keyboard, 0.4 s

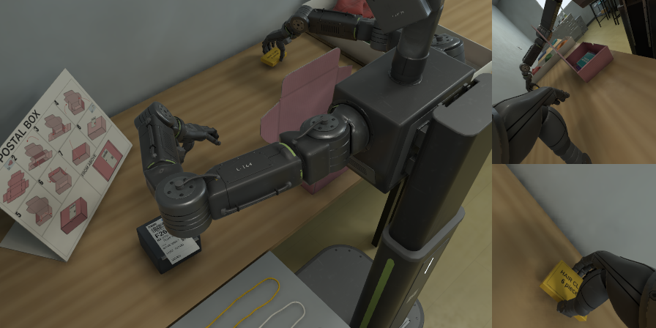R 107 1041 1469, 0 100 0, -80 0 60, 50, tips 13 8 105, 18 71 106, 3 70 105, -11 70 102, -23 66 92. L -117 933 875, 2 100 2, -75 3 -66, 81, tips 12 25 95, 17 -104 97, 3 -104 96, -11 -104 93, -24 -100 76. Base. Camera 1076, 1 74 67, 100 -1 0

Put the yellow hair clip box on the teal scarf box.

R> d1 r65 s1 x15
